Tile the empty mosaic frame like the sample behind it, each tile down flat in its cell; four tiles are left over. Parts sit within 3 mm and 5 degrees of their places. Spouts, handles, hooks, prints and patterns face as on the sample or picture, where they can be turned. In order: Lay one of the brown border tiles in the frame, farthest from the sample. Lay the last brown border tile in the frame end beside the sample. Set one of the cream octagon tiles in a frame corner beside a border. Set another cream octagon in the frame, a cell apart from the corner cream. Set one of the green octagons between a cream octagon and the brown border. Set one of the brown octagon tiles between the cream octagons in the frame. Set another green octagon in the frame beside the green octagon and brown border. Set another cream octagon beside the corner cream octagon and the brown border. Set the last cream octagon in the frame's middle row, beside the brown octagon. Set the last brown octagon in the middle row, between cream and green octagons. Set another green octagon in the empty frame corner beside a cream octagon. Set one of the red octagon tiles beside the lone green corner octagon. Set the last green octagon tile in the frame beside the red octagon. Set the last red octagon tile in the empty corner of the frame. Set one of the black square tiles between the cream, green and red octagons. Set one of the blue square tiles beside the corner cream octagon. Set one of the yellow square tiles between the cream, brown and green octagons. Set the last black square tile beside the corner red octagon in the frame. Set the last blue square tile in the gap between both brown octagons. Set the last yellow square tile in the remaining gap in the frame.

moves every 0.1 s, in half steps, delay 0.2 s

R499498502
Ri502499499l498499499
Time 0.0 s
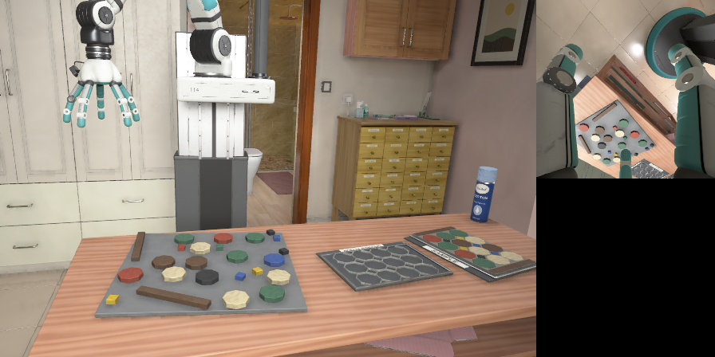C515 R394530510500600500599500513158t500410647i585472647m553573647r447573647l415472647e430397573

Ri510497495l490497495
Ri519494489l481494489
Ri518494489l482494489
Ri516495489l484495489
Ri512496491l488496491
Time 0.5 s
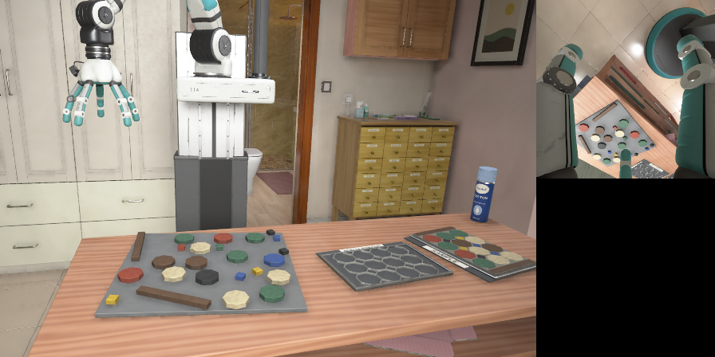C515 R393530510500600500599500513158t500410647i598468640m553573647r447573647l402468640e430397573

hold
hold
hold
B503502500
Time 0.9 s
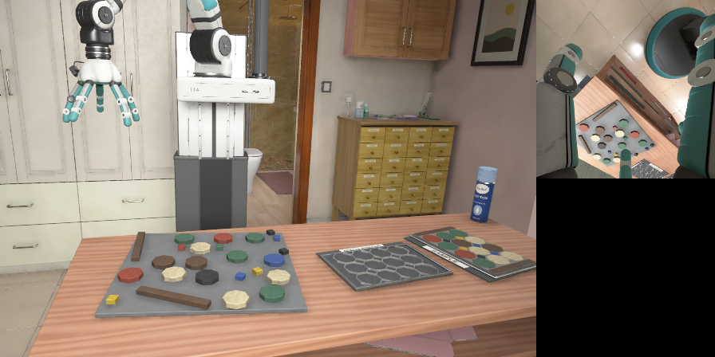C515 R393530510500600500599500513158t500410647i612463630m553573647r447573647l388463630e430397573

B511506500
B523511500
B533515500
B540519500
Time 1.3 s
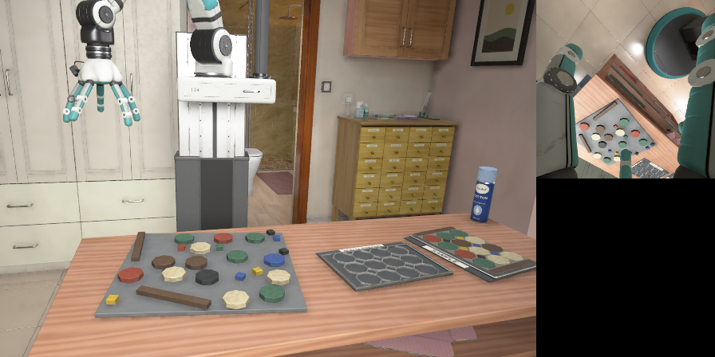C515 R395530508500600500599500513158t500410647i613463629m553573647r447573647l387463629e431397571

B544521500
B545522500
B542521500
B537518500
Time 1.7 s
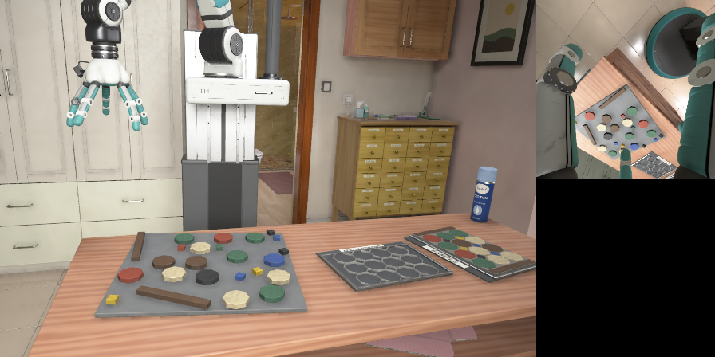C515 R406530490500600500599500513158t500410647i613463629m553573647r447573647l387463629e441397556

B530514500
R497498505 B520509500
B509504500
hold
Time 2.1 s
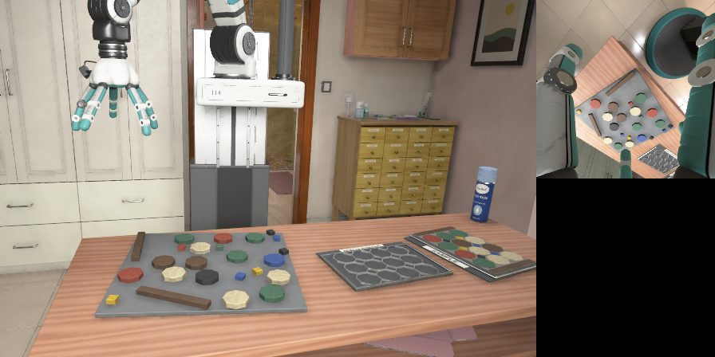C515 R416530475500600500599500513158t500410647i613463629m553573647r447573647l387463629e452397540

hold
hold
hold
hold
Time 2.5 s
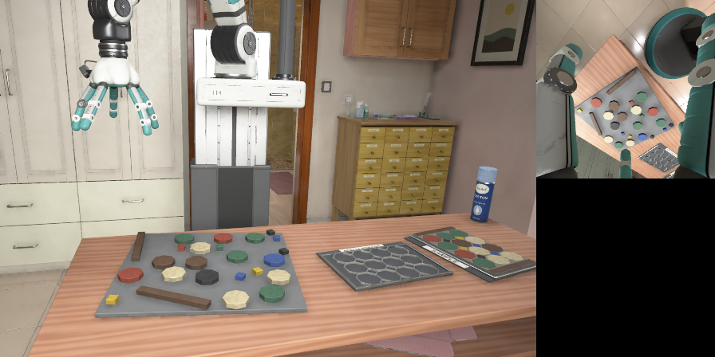C515 R416530475500600500599500513158t500410647i613463629m553573647r447573647l387463629e453397538

hold
hold
hold
R510498494t500503500m498498500r502498500
R520502483500498500500t500506500m496495500r504495500
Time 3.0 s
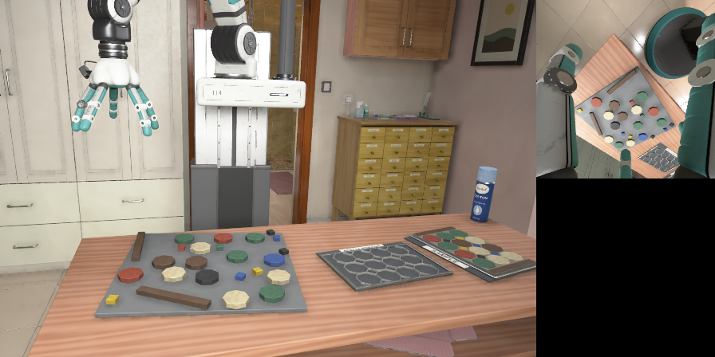C515 R416530475500600500599500513158t500410647i613463629m553573647r447573647l387463629e453397538

R525520477500496500500t500509500m495493500r505493500
R528544476500496500500t500510500m494492500r506492500
R523568483500496500500t500509500m494492500r506492500
R515586488498496499500t500507500m494491500r506491500
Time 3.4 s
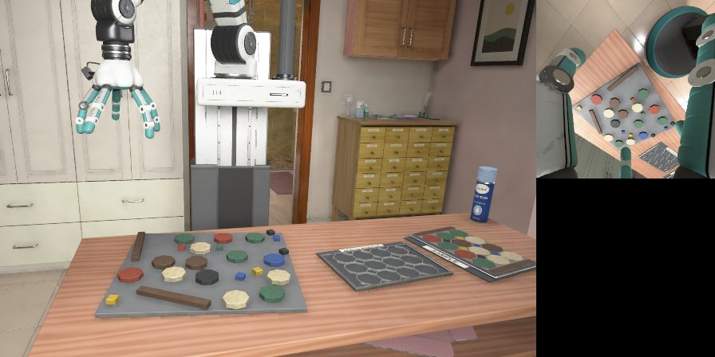C515 R420532471500600500599500515151t500416647i613463629m549568647r451568647l387463629e453398535

R509594491498496499500t500506500m494491500r506491500
R507592495t500505500m494491500r506491500
R505582498499496502500t500506500m494491500r506491500
R504570500497494501500t500507500m494491500r506491500
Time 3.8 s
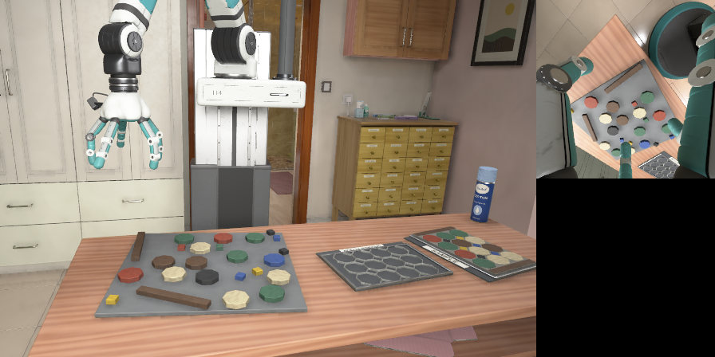C515 R424550468500600500598500518126t500427647i613463629m541557647r459557647l387463629e450406523

R504552500t500508500m493491500r507491500
R502534501500498500500t500508500m493491500r507491500
R501514503t500508500m493491500r507491500
R501502503t500508500m493491500r507491500
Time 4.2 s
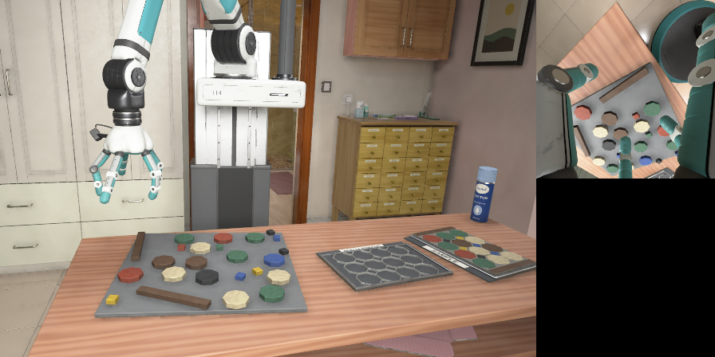C515 R425566467500600500598500521103t500435647i613463629m534546647r466546647l387463629e446415513

Rt500508500m493490500r507490500
Rt500509500m493490500r507490500
Rt500510500m493490500r507490500
Rt500511500m493491500r507491500
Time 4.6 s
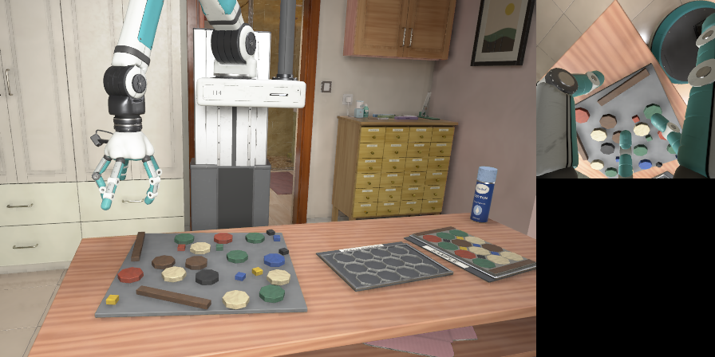C515 R425568467500600500598500521078t500446647i613463629m526535647r474535647l387463629e445417512

Rt500511499m493491499r507491499
Rt500511499m496495499r504495499
Rt500511500m497495500r503495500
Rt500511500m497496500r503496500
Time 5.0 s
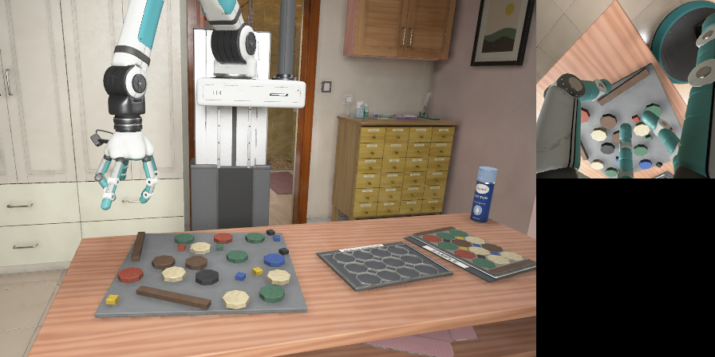C515 R425568467500600500598500521051t500459647i613463629m517524647r483524647l387463629e445417512

Rt500511500
Rt500503498i499500500m497496498r503496498l501500500
Rt500511494i497501502m492489494r508489494l503501503
Rt500502500i501500500m500500501r500500501l499500500
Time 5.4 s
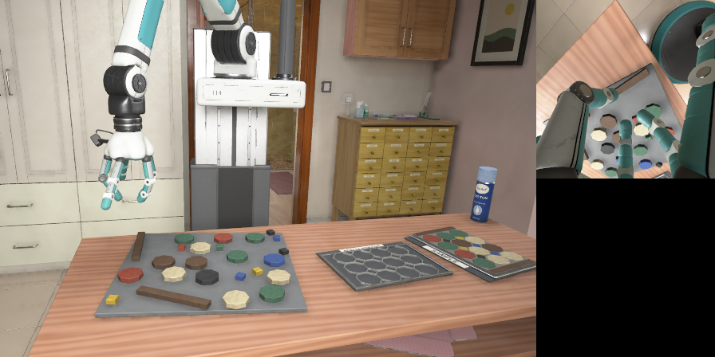C515 R425568467500600500598500521033t500473647i613463629m514519647r486519647l387463629e445417512

R503500508t500500503m502503502r498503502
R508504515t500498504
R509520518t500504498i499500501m498497498r502497498l501500500
R506544514t500501500i500500501m501501500r499501500l499500499
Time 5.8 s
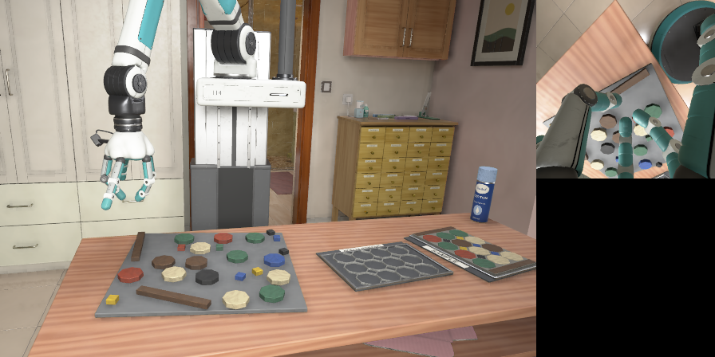C515 R425568467500600500598500521025t500477645i612464629m511516646r489516646l388463630e445417512

R504560509l498499498
R503562506
R503554506l497499497
R502540505i502500498l499500499
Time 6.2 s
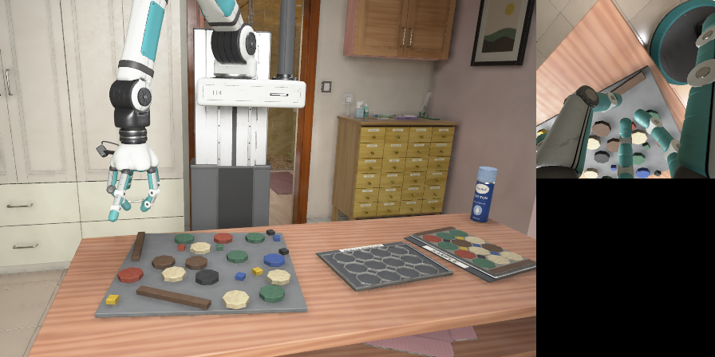C515 R427577470500600500598500521026t500478646i613463629m512517646r488517646l390464631e444422508

R501522503
Rl499500499
R501500503i503499497
hold
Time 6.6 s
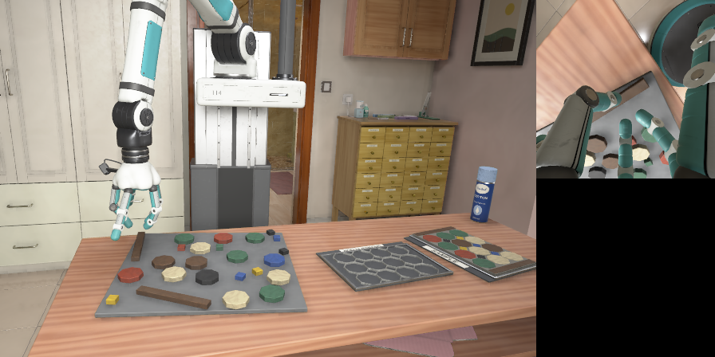C515 R427587470500600500598500521029t500477647i611464631m513518646r487518646l389464631e442429504

hold
R502504492i502499498
R505512482
R504520484i501499499
R502526492
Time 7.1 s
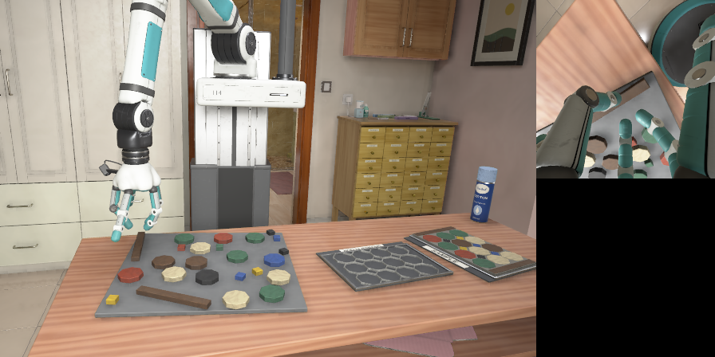C515 R427587470500600500598500521029t500477647i612464630m513518646r487518646l389464631e442429503

R501528498
R500524500
R500516500
R501510503
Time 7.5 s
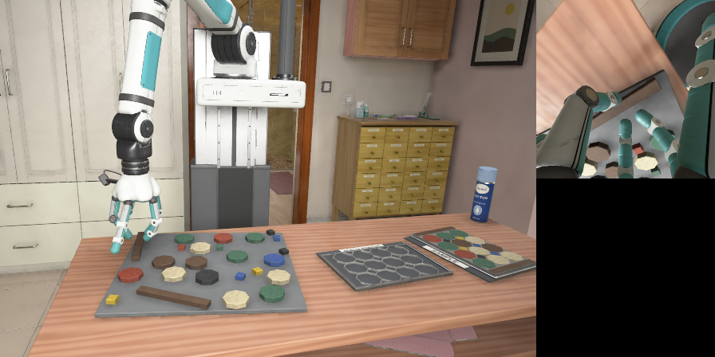C515 R428593467500600501598500521029t500477647i613463629m513518646r487518646l389464631e442435500

R501504503
hold
Rt500502500m499499500r501499500
Rt500506500m497496500r503496500
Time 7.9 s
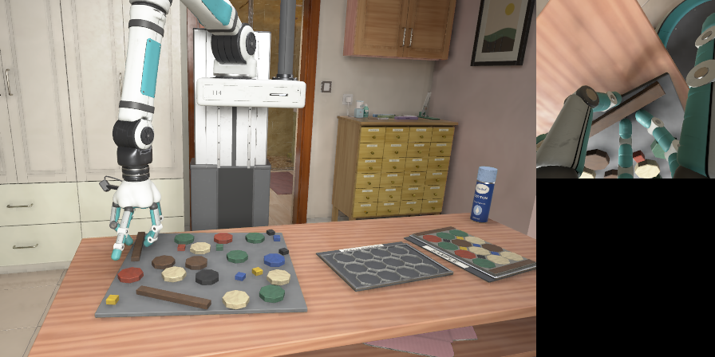C515 R428596467500600500598500521029t500477647i613463629m513518646r487518646l389464631e441437499

Rt500506500m495494500r505494500
Rt500505500m497496500r503496500
Rt500505500m497496500r503496500
Rt500502499m500499499r501499499
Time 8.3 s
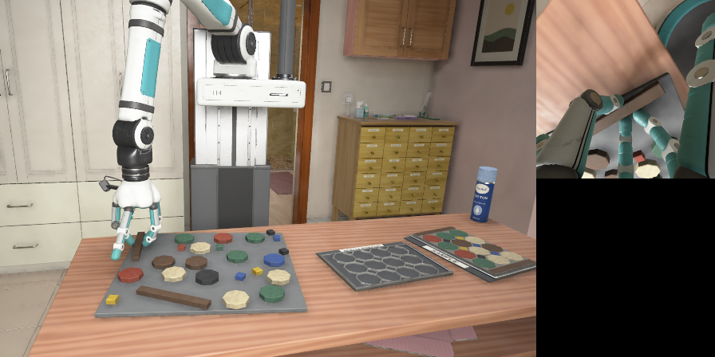C515 R428596467500600500598500521019t500483647i613463629m510514647r490514647l389464631e441437499

Rt500505497i498501502m498496498r502496498l500500499
Rt500506496i495502505m497495497r503495497l503501503
R501496503i493502506l505501504
R501486503i493502506l505501504
R504476502i494502505l504501503
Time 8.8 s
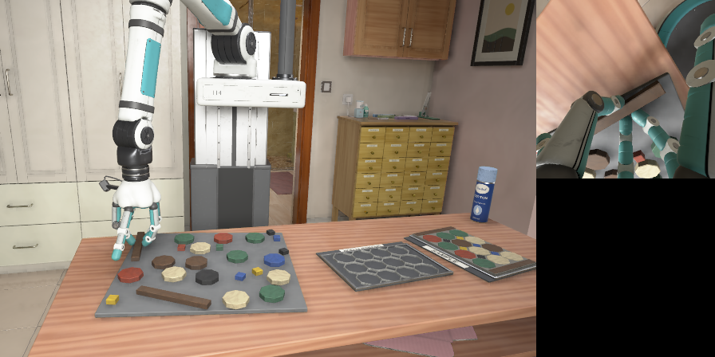C515 R428596467500600500598500521016t500484647i611464631m509513647r491514647l391465633e441437499

R520468497i495502504l504502503
R540462492
R567468488500498500500l504501503
R590478484500496500500i499500501l504501503
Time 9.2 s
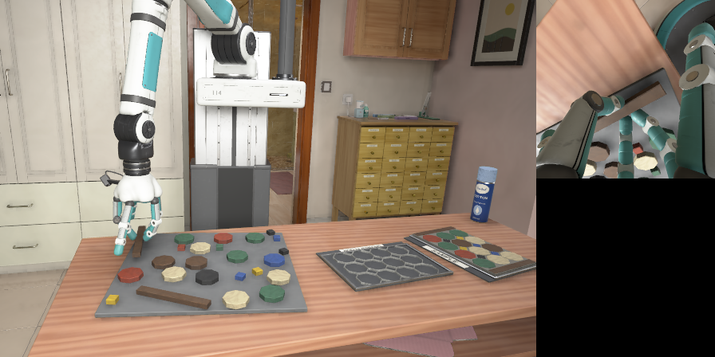C515 R431590466500600500598500521016t500484647i603467638m509513646r491513647l397467638e445432500

R601488483500496500500
R602494481l501500500
R600498482498498499500
R599500484499496497500
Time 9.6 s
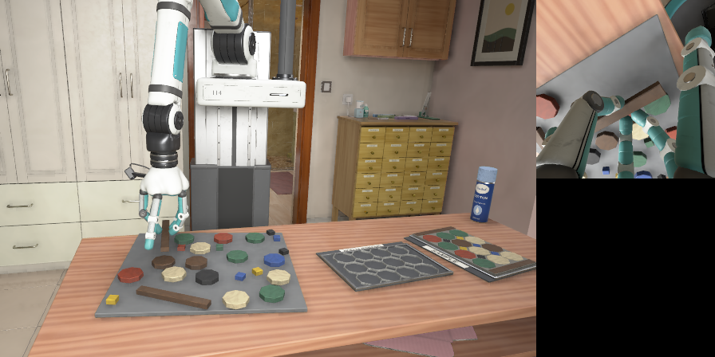C515 R448587463499600500597500523016t500484647i602467638m509513646r491513647l401468640e456429499

R600498482501496498500i501500499l503501501
R600498482500496500500l504502502
R600498482l505502503
R600498482499498497500
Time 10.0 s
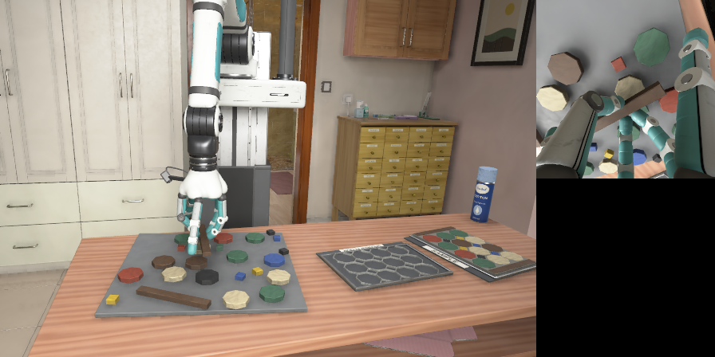C515 R470587459500600500597500525016t500484647i600467640m509513646r491513647l402468640e471429497

R599498480499496497500
R598498481
R599498484500498500500
R599498484500496500500
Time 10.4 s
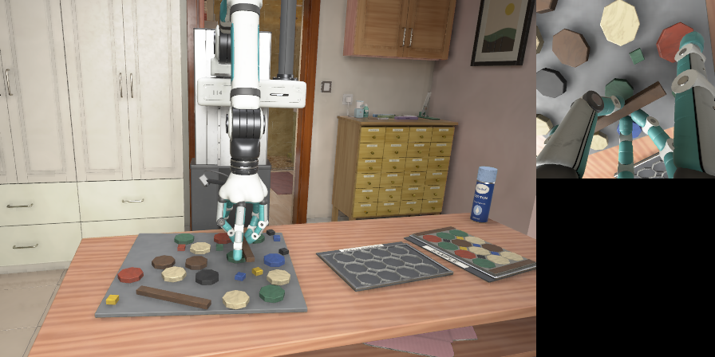C515 R493587455500600500596500528016t500484647i598468641m509513646r491513647l406470643e485431496

R598498481
R598498481499496497500
R598502481
R595506482
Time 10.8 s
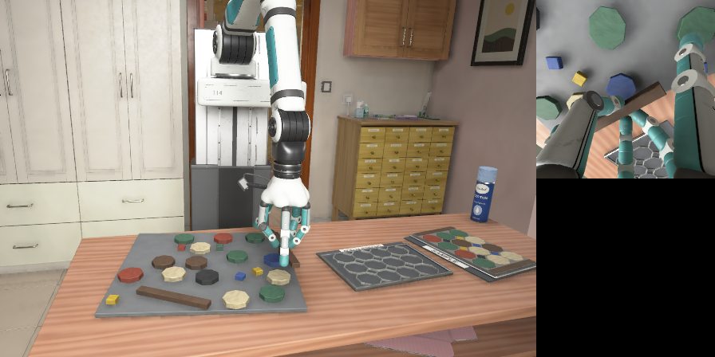C515 R515587450499600500595501530016t500484647i598468641m509513646r491513647l407470643e499435498

R585510484498496499500r502495497
R572512488
R552510491
R532508494501498498500
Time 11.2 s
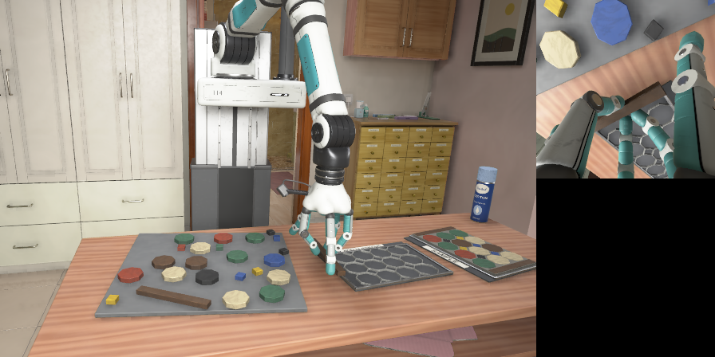C515 R536589446499600500595501532016t500484647i598468641m509513646r491513646l407470643e510442499

R515504497
hold
hold
hold
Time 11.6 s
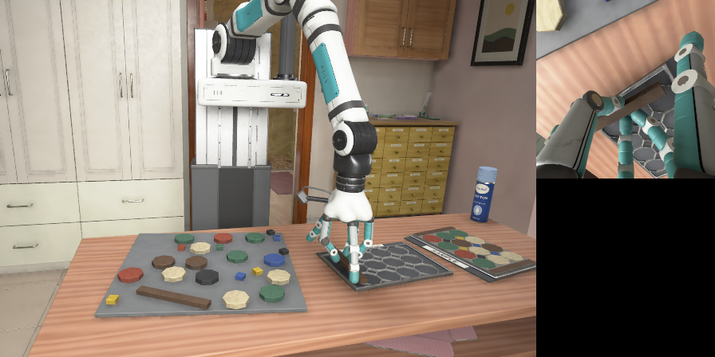C515 R545591445500600500594500534015t500484647i598468641m509513646r491513646l407470643e514447499

Rm499495498r501495498
hold
R495496502
hold
hold
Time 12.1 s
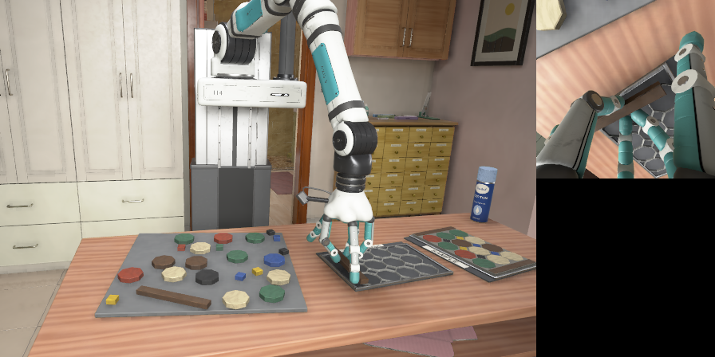C515 R545591445500600500594500534016t500484647i598468641m509513646r491513646l407470643e514447499

hold
R500500504498498499500
R499502506500496500500
R501504507500496500500
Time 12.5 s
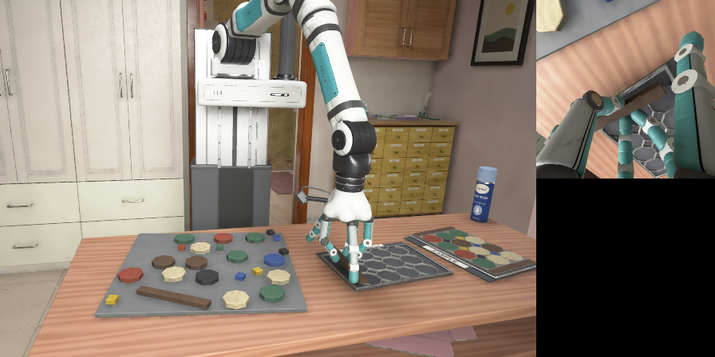C515 R545591445500600500594500534016t500484647i598468641m509513646r491513646l407470643e514447499

R502506505
R500512504500498500500
R496516503
R496514503
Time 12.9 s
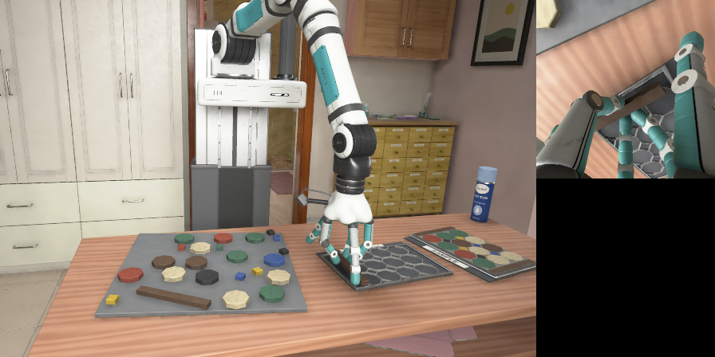C515 R545593446500600500593500536016t500484647i598468641m509513646r491513646l407470643e514448499

R497508501t500505498i503499498m499496498r500497499
Rt500502499i501500499m500499499r500499499
Rt500499500i501500500m500501500r500501500
hold
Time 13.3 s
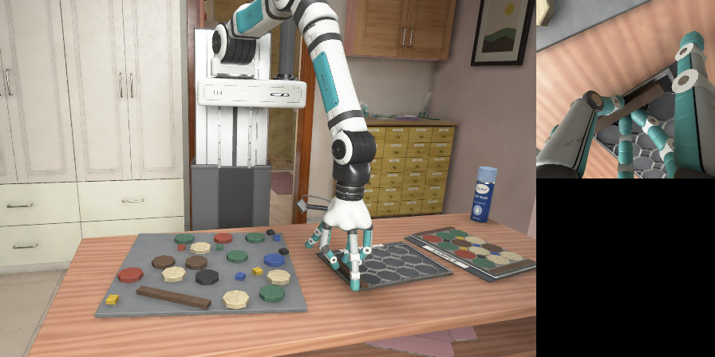C515 R545596446500600500593500537016t500483647i598468641m509513646r491513646l407470643e515450498

Rt500499500i501500499m501501500r499501500
hold
Rt500499500i499500501m502501500r499501500l499500499
Rm501501500r499501500
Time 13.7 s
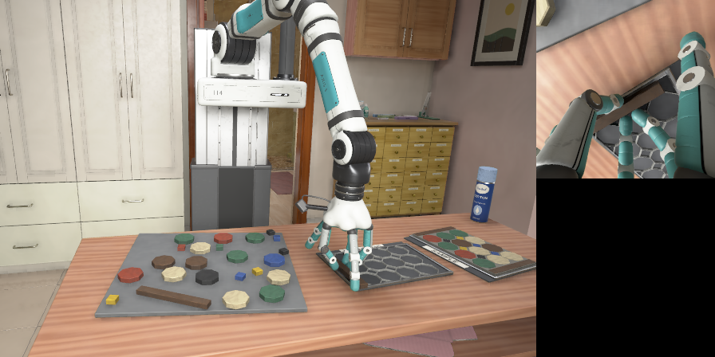C515 R545596446500600500593500537019t500482647i598469641m510514647r491514646l407470643e515450498

R499496502i505498497l493498496
R499488502i508497494l487496492
R496476503498502499500t500499499i509497493m501501500r499501500l486495490
R491470500498510499500t500497499i506498495m502503500r497503500l489496491
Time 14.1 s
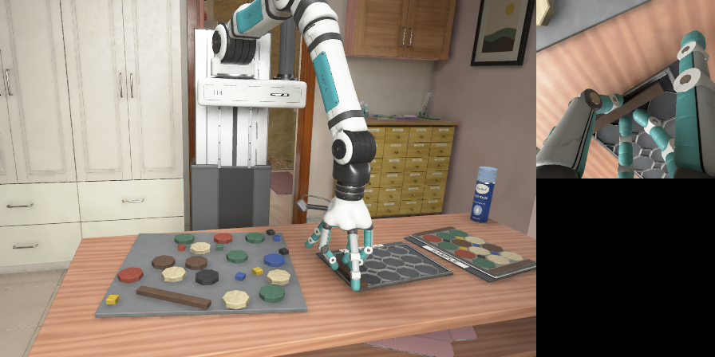C515 R545595446500600500593500537021t500481647i600468640m511515647r490515646l403469641e515450498

R486468497500518500500i504499497l493497494
R473468491502526501500i504499497l495498496
R462470487500532500500
R453474482500536500500i504499497l499500499
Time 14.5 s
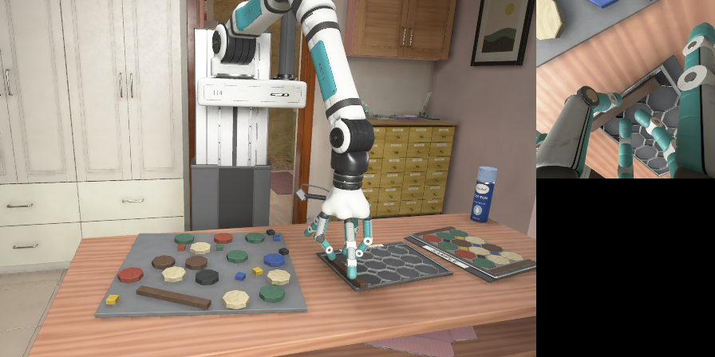C515 R542588445500600500597500524027t500478646i606466635m513518646r487518646l388463630e512444499

R448482482500536500500i504499497
R449488480500536500500i504498496
R449492480500536500500i503499496l497499497
R449496480500536500500i503499497l497499497
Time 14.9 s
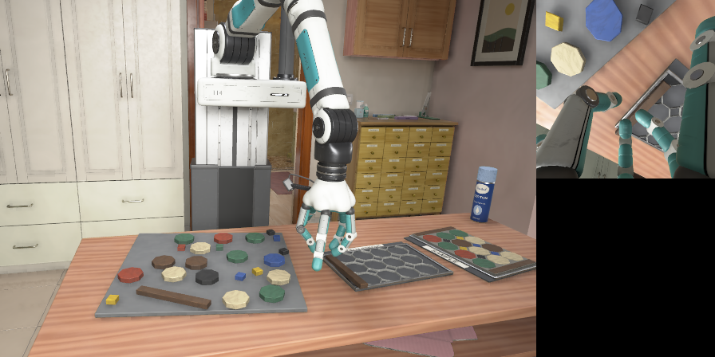C515 R533585441500600500600500500028t500478646i610465632m513518647r487518646l389464631e507441498

R448498482500536500500i504499496l496499496
R447498481500536500500i504499496l497499497
R448498479500536500500
R448498479500534500500i502499497
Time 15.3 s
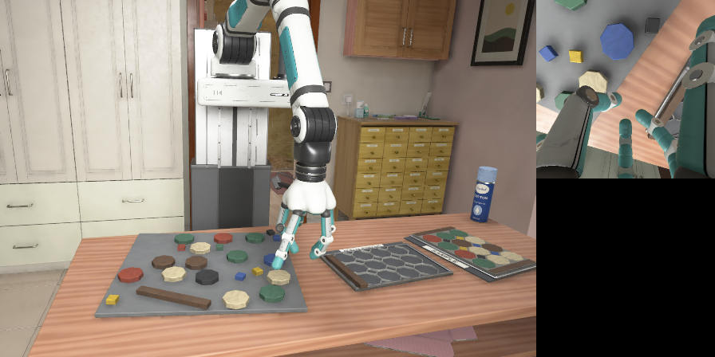C515 R522584436500600500596500473028t500478646i610464632m513518647r487518646l389464631e501441496

R449498480500534500500
R448498482499536502500i502499498
R447498481499536502500i502499498
R448498479498536499500
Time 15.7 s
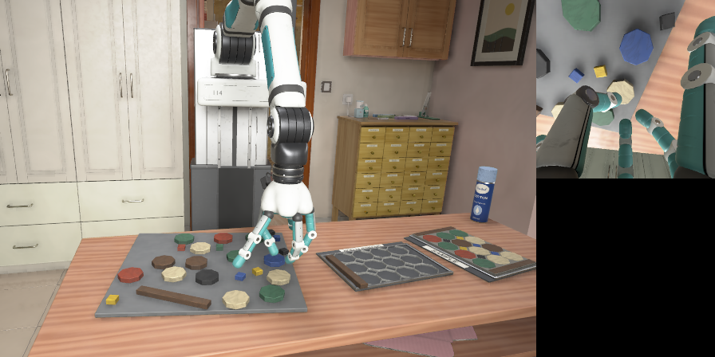C515 R511584431500600500585500448028t500478646i609465633m513518647r487518646l388464630e495442493

R448498479498536499500i504499496
R449498480500536500500
R448498482500534500500
R447498481500534500500i502499498
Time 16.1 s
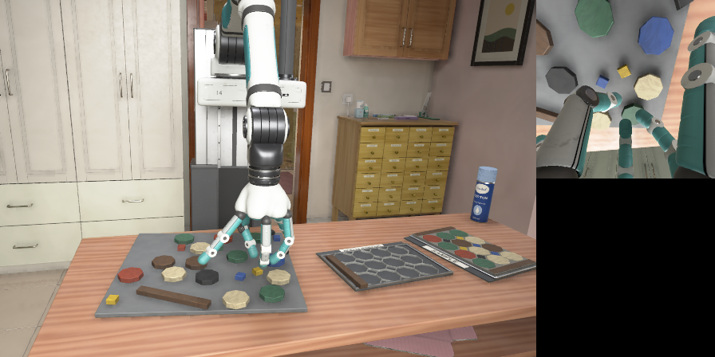C515 R500584426500600500567500426028t500478646i609465633m513518647r487518646l388464630e488443491

R448498479500536500500
R448498479500536500500
R448498482500536500500i504499496
R449498480500536500500
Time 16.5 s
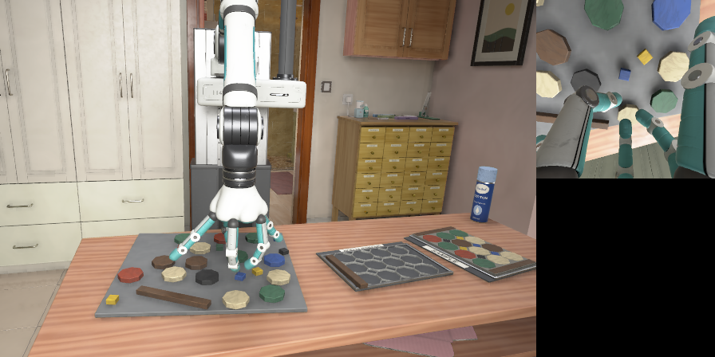C515 R489584421500600500545500411028t500478646i609464633m513518647r487518646l388464630e482445489

R449500480500536500500
R449502480499534502500i502499498
R448502479499534502500
R447502481500536500500
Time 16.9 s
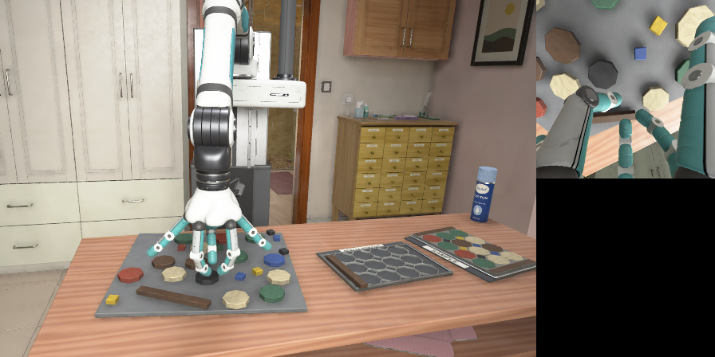C515 R477585417500600500518500402028t500478646i609465632m513518647r487518646l388464630e476448488

R448502482498536499500i504499496
R455502483498536499500
R464504488500534500500
R472504490499528502500
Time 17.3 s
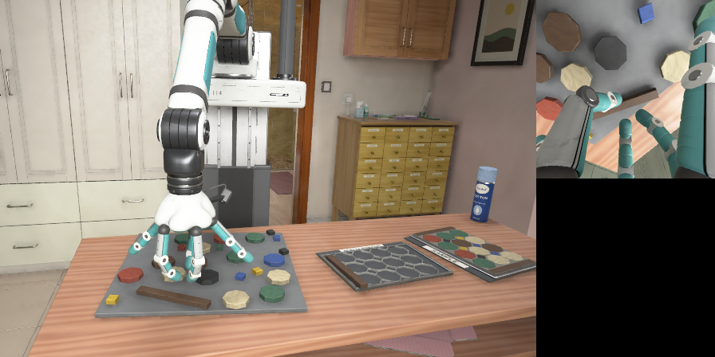C515 R466585412500600500491500400028t500478646i609464632m513518647r487518646l388464630e470452487

R481504492499520502500
R492502498500512500500
R497498501
hold
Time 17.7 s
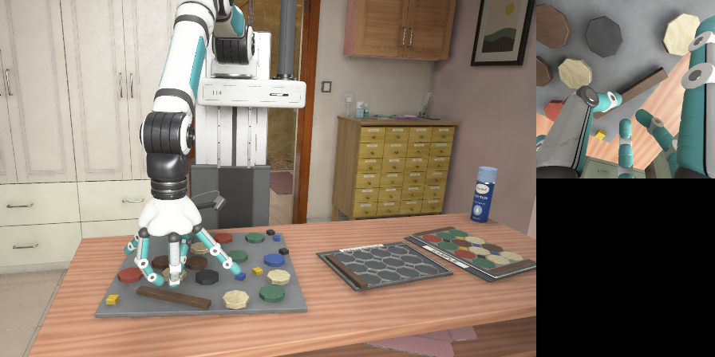C515 R461587410500600500472500404028t500478646i610465632m513518647r487518646l388464630e466455486

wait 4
R501498503
hold
hold
hold
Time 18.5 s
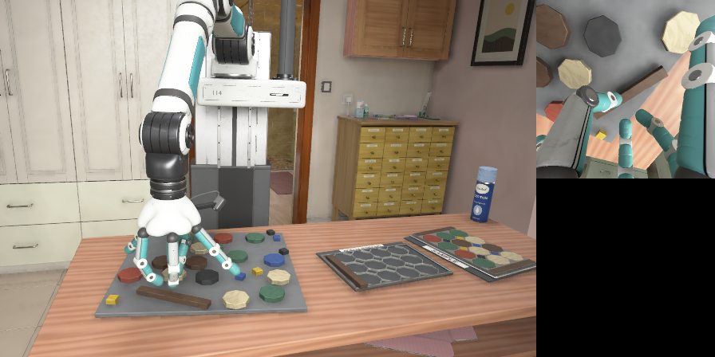C515 R461587410500600500471500404028t500478646i610465632m513518647r487518646l388464630e466456486

R510498498
R521498495
R536498492
R547498488
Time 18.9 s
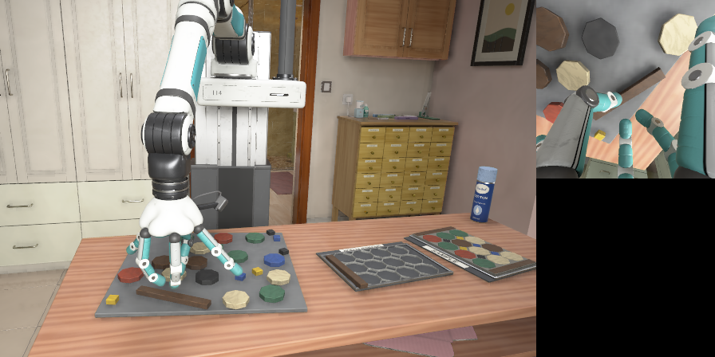C515 R463587409500600500471500404028t500478646i610465632m513518647r487518646l388464630e467456486

R541498490
R528498494
R512498499
R502498501
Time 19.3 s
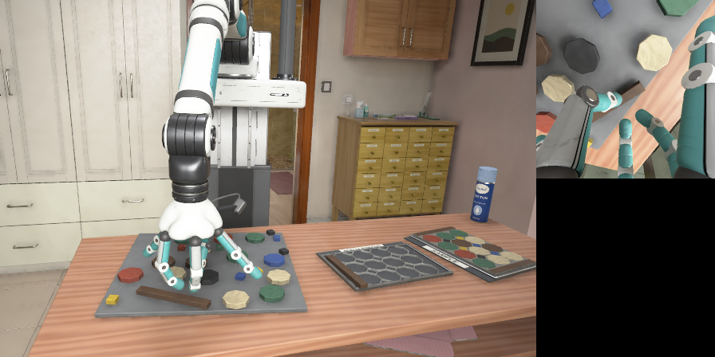C515 R471587407500600500471500404028t500478646i610465632m513518647r487518646l388464630e472458485

hold
hold
R486498504
R473500508
R459506514
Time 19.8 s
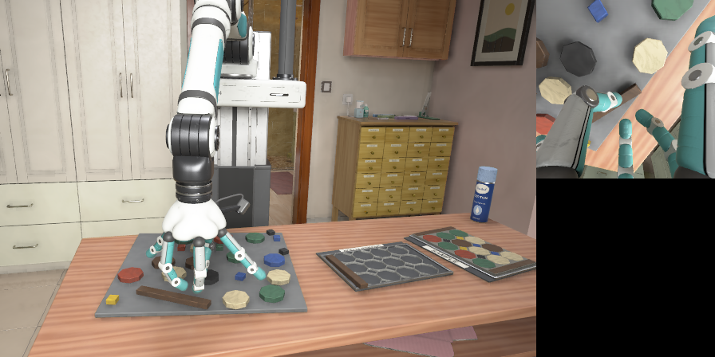C515 R472587407500600500471500404028t500478646i610465632m513518647r487518646l388464630e472458485

R450516517
R461522514
R477522509
R491522504
